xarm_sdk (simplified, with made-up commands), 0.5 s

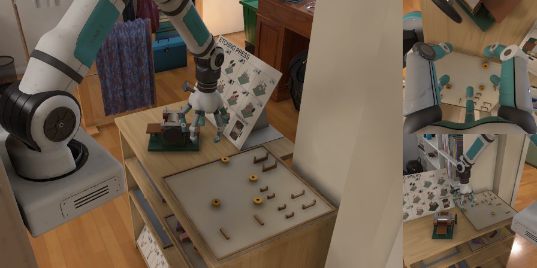R 570 125 135, -6 2 -100, 62 -79 -5, 99, tips 0 -63 147, 52 -17 147, 33 45 147, -32 44 147, -52 -17 147. Base. Camera -127 -704 842, 53 64 -55, 77 -64 -1
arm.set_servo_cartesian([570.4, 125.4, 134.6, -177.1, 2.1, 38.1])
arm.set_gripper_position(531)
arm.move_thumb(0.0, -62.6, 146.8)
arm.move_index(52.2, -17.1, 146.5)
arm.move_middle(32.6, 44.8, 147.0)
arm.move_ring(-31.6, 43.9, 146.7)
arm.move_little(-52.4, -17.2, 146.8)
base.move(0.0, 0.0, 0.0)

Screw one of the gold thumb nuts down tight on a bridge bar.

arm.set_servo_cartesian([602.4, 32.3, 118.4, -178.4, -0.4, 89.8])
arm.set_gripper_position(322)
arm.move_thumb(0.0, -44.1, 146.9)
arm.move_index(31.4, -9.6, 146.6)
arm.move_middle(19.7, 27.0, 147.1)
arm.move_ring(-18.5, 25.4, 146.8)
arm.move_little(-31.0, -10.0, 146.9)
